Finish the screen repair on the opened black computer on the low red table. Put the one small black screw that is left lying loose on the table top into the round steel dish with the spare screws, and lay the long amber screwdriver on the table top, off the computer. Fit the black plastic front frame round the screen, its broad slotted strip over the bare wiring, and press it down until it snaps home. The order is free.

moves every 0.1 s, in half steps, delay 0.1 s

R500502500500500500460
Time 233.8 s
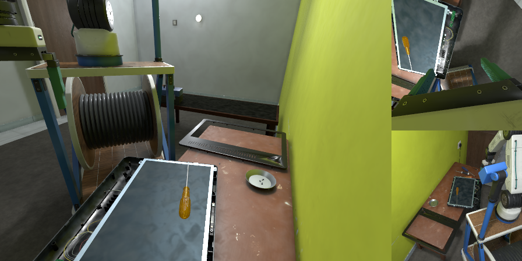C524 R424528325500600500407500463110

R510510502500502500460
R526522503500504500460
R544538504500508500500
R562554506500512500482
R574564507500514500500
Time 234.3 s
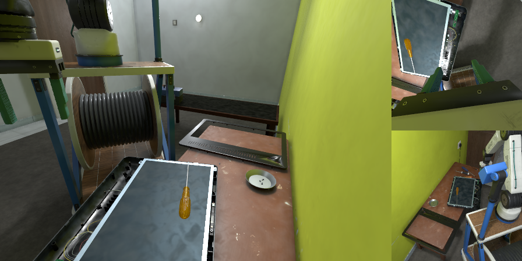C524 R431534326500600500405500468070

R579566509500516500500
R579566509499516498500
R579566509499514498500
R579568509500516500500
R581568508500516500500
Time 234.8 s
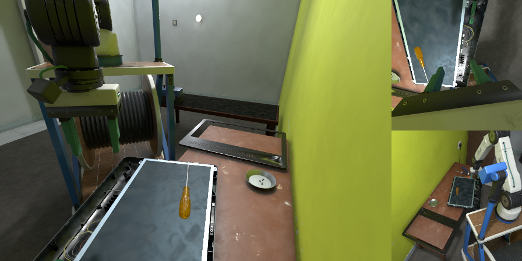C524 R453552328499600500402500482062

R581566508499518498500
R581564508499520498500
R581562508499516498500
R582562510499510498500
R582558510500508500500
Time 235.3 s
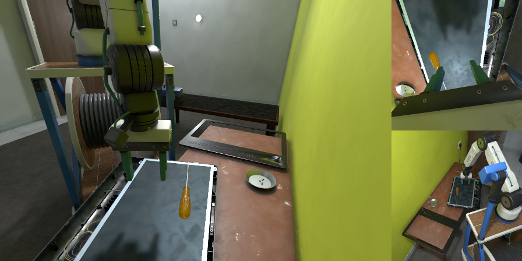C524 R476570330500600500400500498062

R581552508500508500500
R568542508499508498500
R547530507499506498500
R528518502499504498500
hold
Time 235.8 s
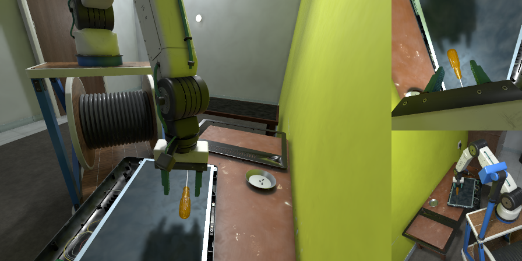C524 R495581332500600500400500505062

R500502500500500500500
hold
hold
R500510500
R500524500500498500500
R502538499
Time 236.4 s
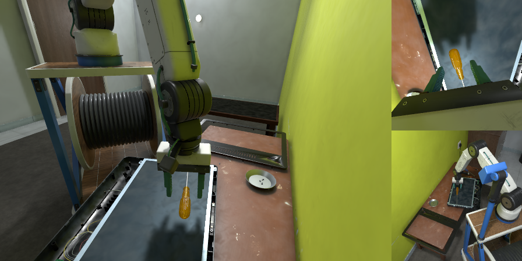C524 R495584332500600500400500505062

R502546499500496500500
R501544502
R502534499
R502520499
R500510500
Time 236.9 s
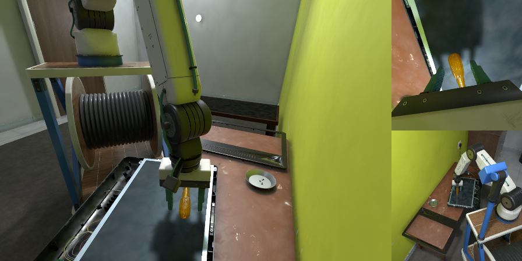C524 R495593332500600500400500503062

hold
R500502500500498500462
hold
hold
hold
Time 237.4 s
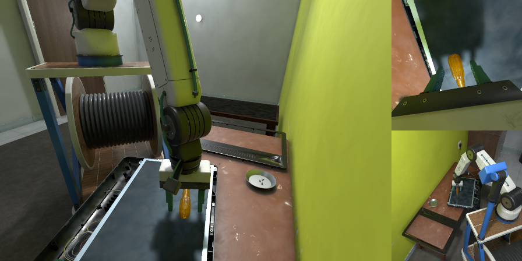C524 R495593332500600500400500502057

hold
hold
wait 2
R500484500
R505466502
R523466507500502500500
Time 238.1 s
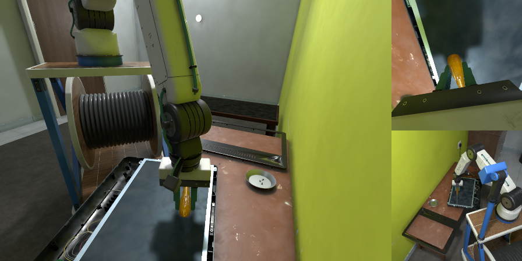C524 R496591332500600500400500502026

R544476510500506500500
R571488515500508500500
R589498520500512500500
R600504524500514500500
R597506523500512500500
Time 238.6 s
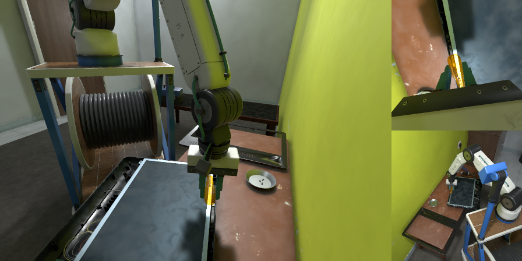C524 R513586336500600500401500510026

R582516519502510499500
R564530514501508497500
R537548509
R517560503
R504558500500500500500
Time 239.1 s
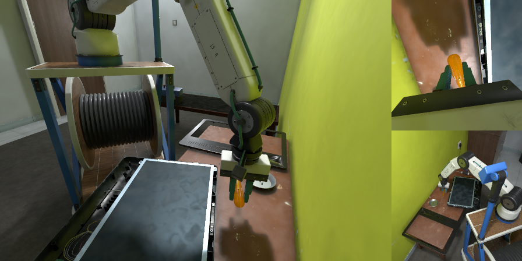C524 R531594340500600500402500517026

R501546502
R500532500
R501524497
R500514500
hold
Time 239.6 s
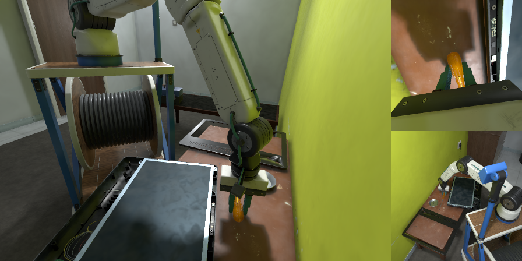C524 R531604340500600500402500517026

hold
hold
R500502500500500500520
hold
hold
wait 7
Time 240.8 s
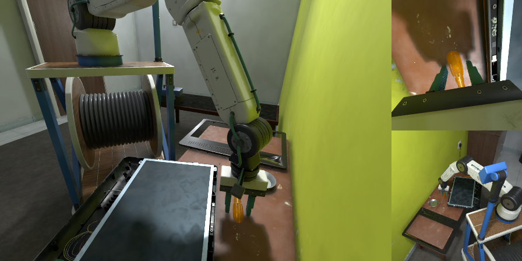C524 R531604340500600500402500517046

R500490500
R500468500
R499446503
R498432510
R498438523500496500484
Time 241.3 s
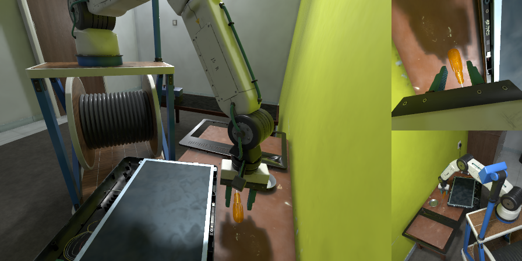C524 R531597340500600500402500517046

R495462542500488500500
R494484562500482500500
R493494583500478500500
R490500597501476502500
R489502604501474502500
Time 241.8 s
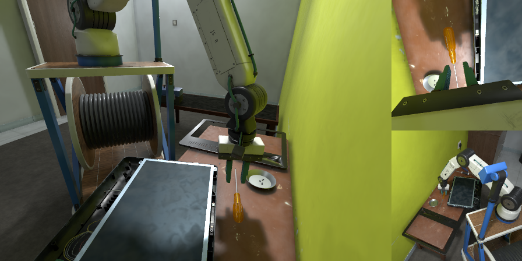C524 R530587354500600499400500505030

R490504606500474500500
R489502604500472500500
R489504600500472500500
R492508590503472501500
R492514572503478501500
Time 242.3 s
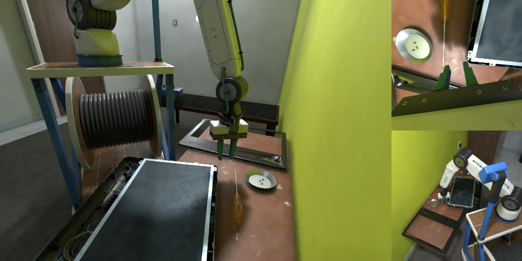C524 R527587383500600499402500478030

R494526554500490500500
R496536535
R498540514
R499532503
hold
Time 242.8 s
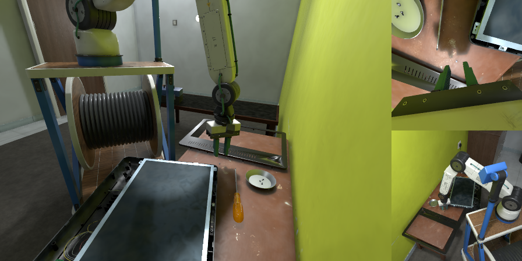C524 R526595396500600499405500469030

R502504499
hold
hold
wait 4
R499516503
R499530503
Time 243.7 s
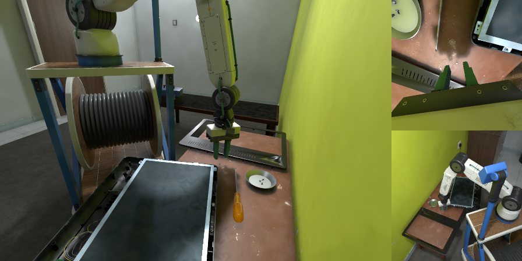C524 R526596396500600500405500469030

R500534504
R500530504
R501526502
R502518499
R500510500
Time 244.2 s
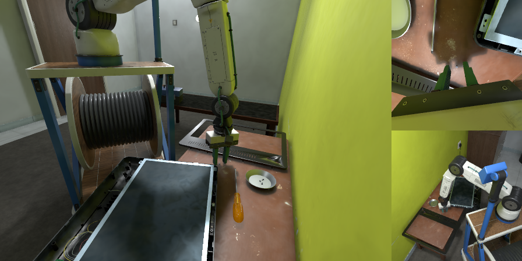C524 R526604397500600500405500469030

hold
hold
R500502500500500500476
hold
hold
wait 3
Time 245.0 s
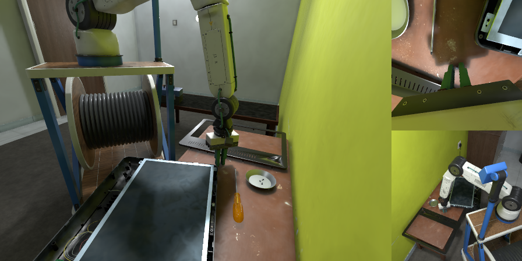C524 R526605397500600500405500469005

hold
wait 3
R500482500
R500460500
R504442498
R510434493500498500500
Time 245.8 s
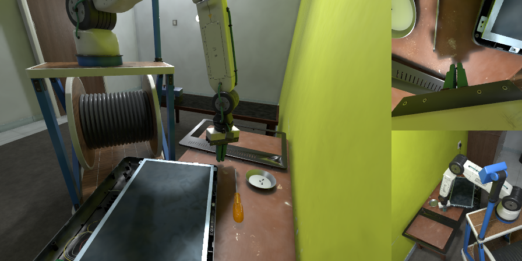C524 R526599397500600500405500469005

R520444482500492500500
R535464470500486500500
R548484460501478502500
R558496453501472502500
R565502445500468500500
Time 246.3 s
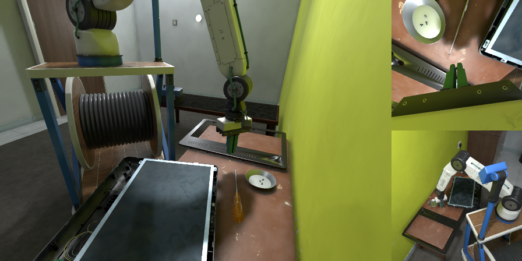C524 R536587389500600500410500456005

R569504444499468498500
R562506449500468500500
R553510457500470500500
R539518466499484498500
R528526476499496498500
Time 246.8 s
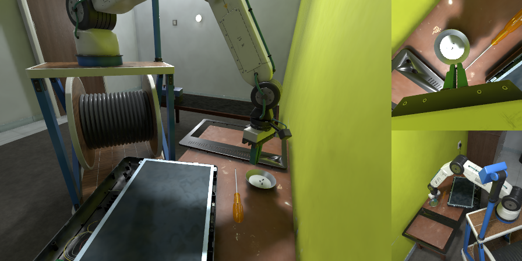C524 R552589376500600500427500432005

R516532486
R505534496
R500522500500500500500
hold
hold
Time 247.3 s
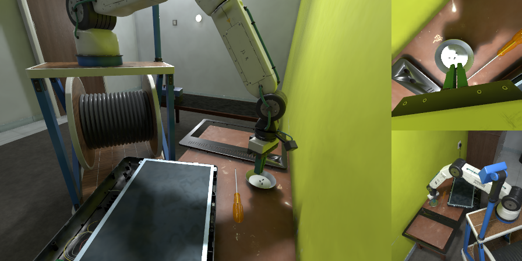C524 R555595373500600500427500432005

hold
R497518504
R497536508
R497540508
R496534506500500500508
R497520504
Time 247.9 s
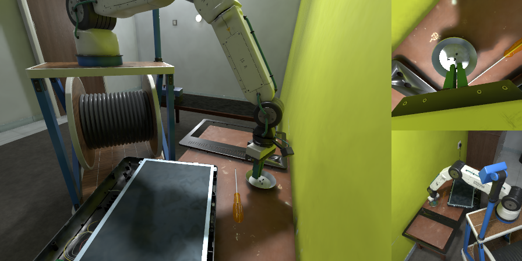C524 R554602374500600500427500432005

hold
hold
R500502500
hold
hold
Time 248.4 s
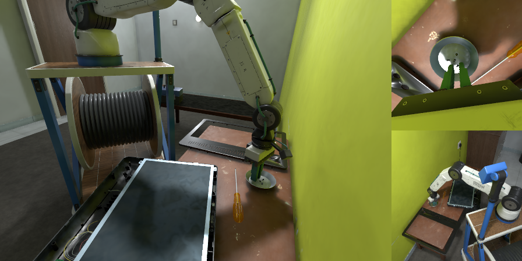C524 R554603375500600500427500432013

R500480500
R499458503
R497442508
R494438516500498500540
R488450532500492500540
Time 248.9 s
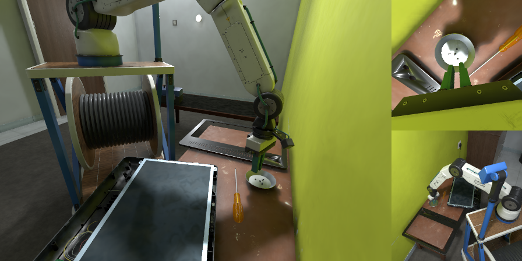C524 R554593376500600500427500432013

R480474551500484500540
R474490572500478500540
R469498585500476500540
R466502593500474500540
R465502594501472502540
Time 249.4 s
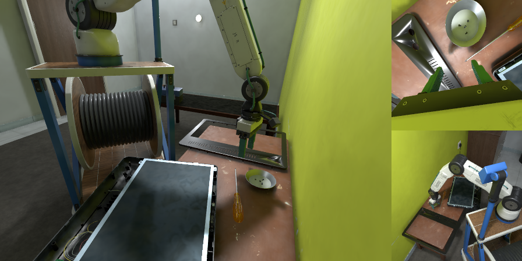C524 R547588394500600500441500419083

R466502591501474502517
R470502582500478500500
R476504562500484500500
R484502541500488500500
R493502519
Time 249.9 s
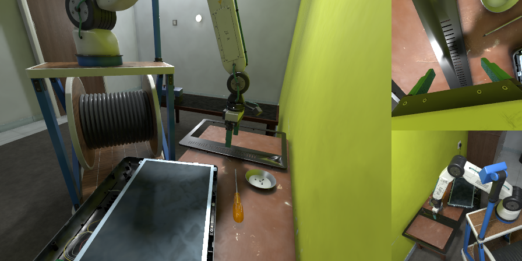C524 R539588416500600499459499409110

R498502505
hold
hold
R500520500
R501540502
R501550502
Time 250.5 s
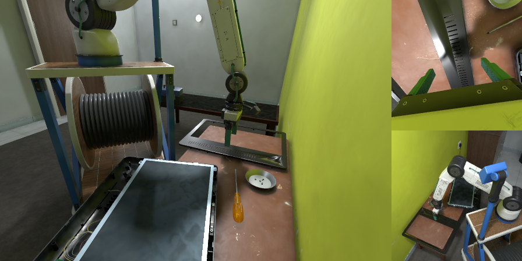C524 R539591417500600499460500408110

R500550500
R500546500
R500538500
R500522500
hold
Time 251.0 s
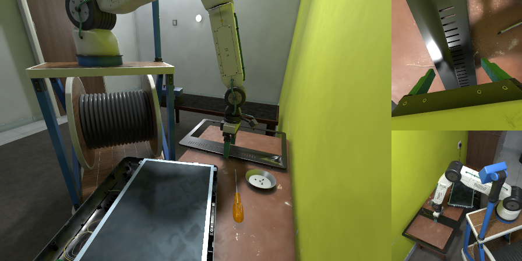C524 R539602418500600499460500408110

hold
R500502500500500500476
hold
hold
hold
hold
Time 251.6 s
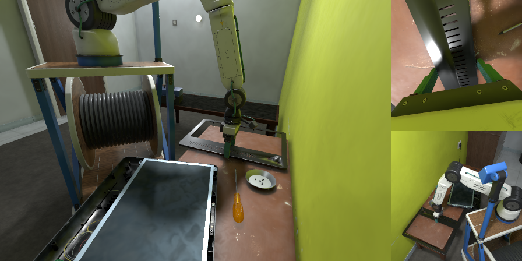C524 R539602418500600499460500408090

hold
R501500502500500500495
hold
R500502500
hold
hold
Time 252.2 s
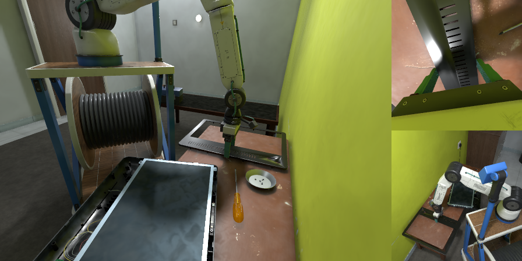C524 R539602418500600499460499408090

R493482503
R485462505
R474448501
R464446495
R458458480503508501500
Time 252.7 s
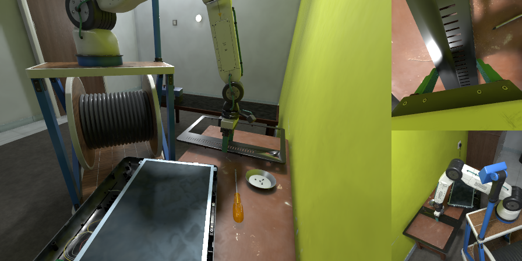C524 R535595418500600499460499408090

R451474466503516501500
R442486452502520499500
R433490443500522500500
R428492436500522500500
R427492435500522500500
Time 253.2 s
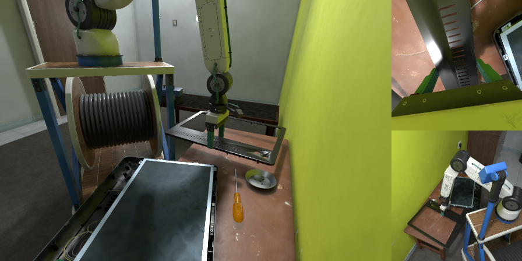C524 R520587407500600500447500415090

R426492436500522500500
R424492436500524500500
R424492436502524499500
R424494436502522499500
R422496437500522500500
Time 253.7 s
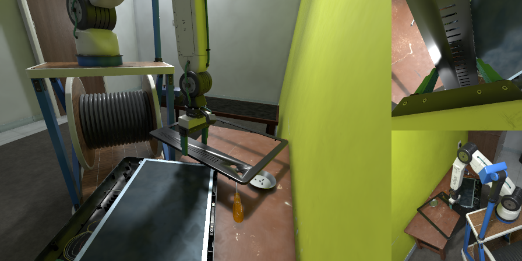C524 R499585389501600500429501429090

R422496437500524500500
R420498438500526500500
R421498440500530500500
R422498442500534500500
R419500441500534500500
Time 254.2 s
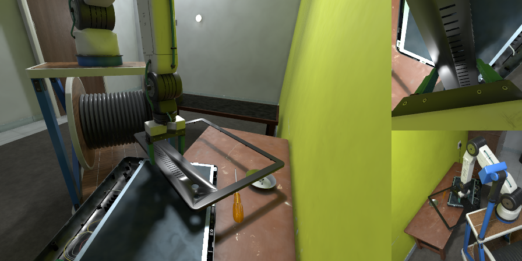C524 R477584372501600500414501449090

R419500441500532500500
R418502443499532498500
R418502443499532498500
R419502445502530499500
R424502447502530499500
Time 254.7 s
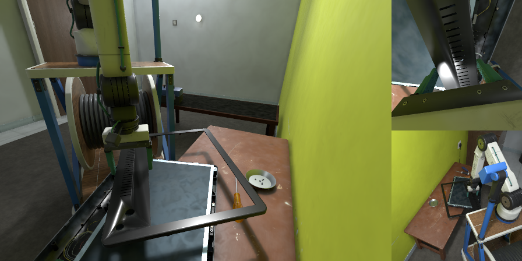C524 R454584356501600500402501480090

R429502452500530500500
R441502459499530498500
R451502466499530498500
R454504468500522500500
R457508469
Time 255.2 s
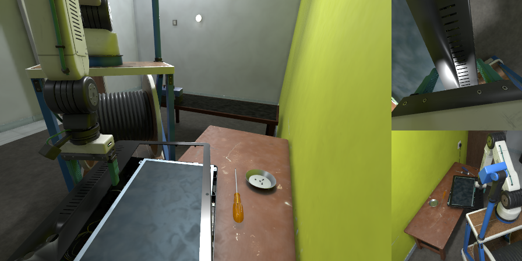C524 R435584343502600500401502510090

R469514477500502500500
R484518490
R494512496
hold
R502500499499500498500
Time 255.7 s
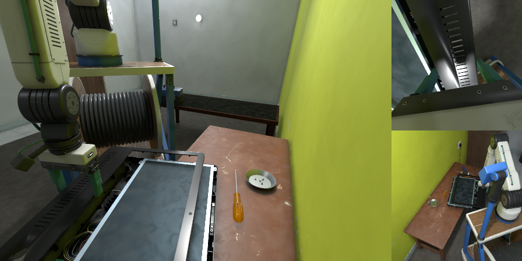C524 R428587339501600500401501514090

hold
hold
R523502498
R546504494499498498500
R552508493
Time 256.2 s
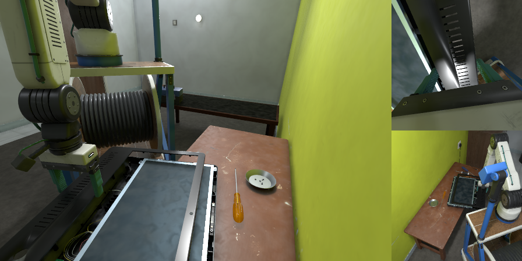C524 R432587338502600500401502514090

R548512493
R532514494
R516516497
R505516497
R502516499
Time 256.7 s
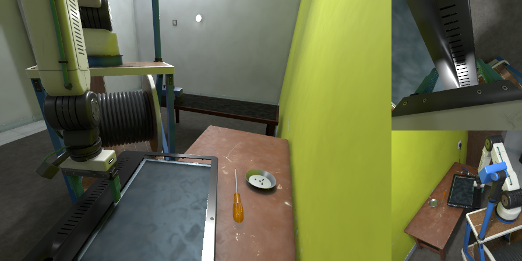C524 R440590337502600499401502514090

R500512500
R500508500
R501504502
R500504504
R501504506
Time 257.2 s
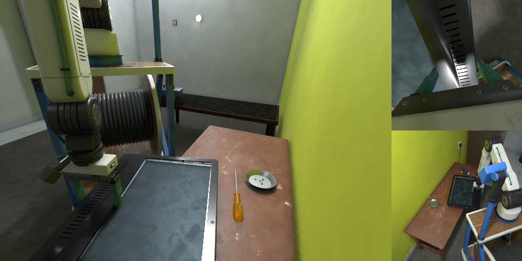C524 R440593337502600499401502514090

R501502506
R500502504
R497502504
R496502502
R496502500
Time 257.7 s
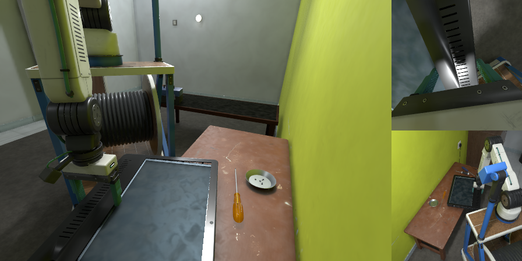C524 R440593337502600499401502514090

hold
R498502501501498502500
R500502500
R500502500501498502500
R502502499
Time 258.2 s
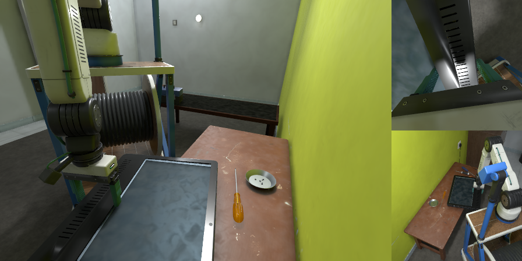C524 R440594337501600500401501515090

hold
hold
R502502499500498500510
R502502499500498500509
hold
hold
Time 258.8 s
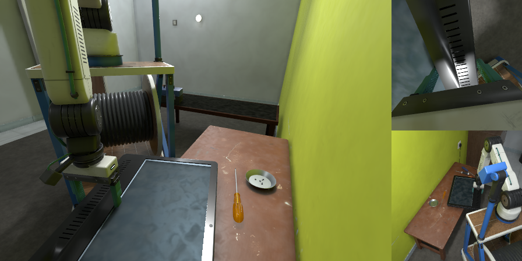C524 R440594337500600500401500514090

R501500502
hold
R500500500
R502486499
R504474500498500501460
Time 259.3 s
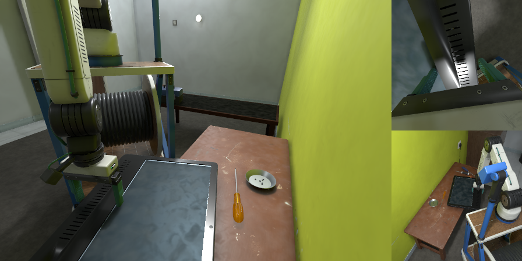C524 R440594337500600500401500514099

R517480499498500501460
R531492496500500500460
R539500495503500501460
R538502496500500500460
R527508496500500500460
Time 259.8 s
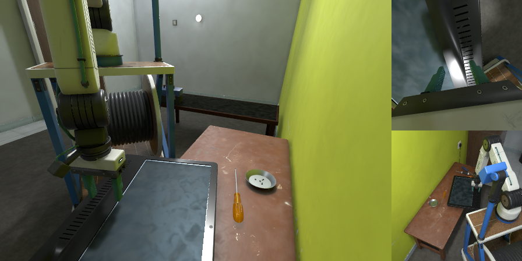C524 R446589336500600500401500514059

R514512498500500500462
R508514498
R504514498
R500514500
R498512501
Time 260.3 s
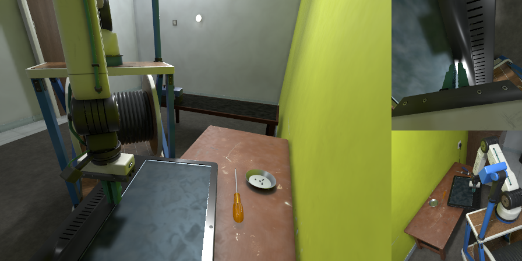C524 R450592336500600500401500514000

hold
hold
R500510500
R500516500
R500522500
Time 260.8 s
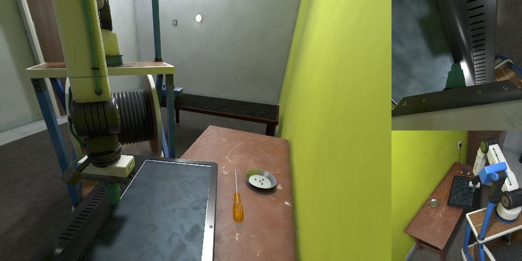C524 R450593336500600500401500514000

R500526500
R500532500
R498534501
R498536501
R498534501
R498526501
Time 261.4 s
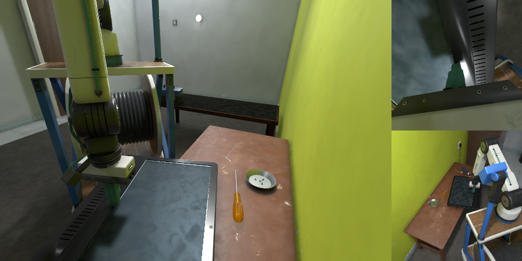C524 R450593336500600500401500514000

R498518501
R500512500
R500506500
R500504500
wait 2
R498494501
R494484501500500500540
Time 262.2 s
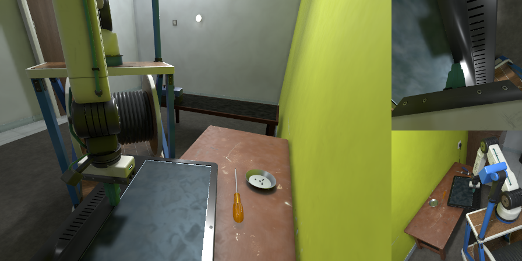C524 R450593336500600500401500514000

R484486503500500500540
R473496504500500500540
R469502504500500500540
R467504505500500500540
R470504503500500500540
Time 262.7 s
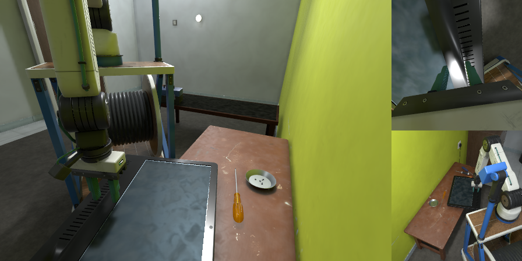C524 R444590337500600500401500514052

R475504503500500500540
R486504502500502500524
R496504502
R500514500
R500522500
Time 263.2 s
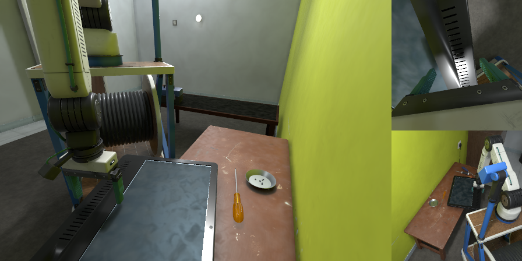C524 R440591337500600500401500514105

R500516500
hold
hold
R500502500500500500481
hold
hold
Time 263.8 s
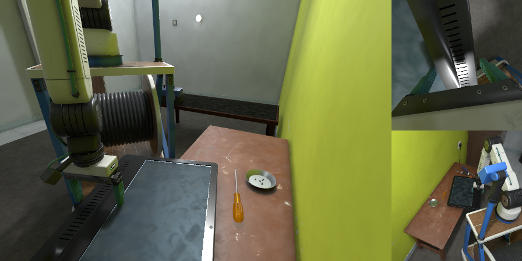C524 R440594337500600500401500514105

hold
hold
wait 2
R500498500
R500496500
hold
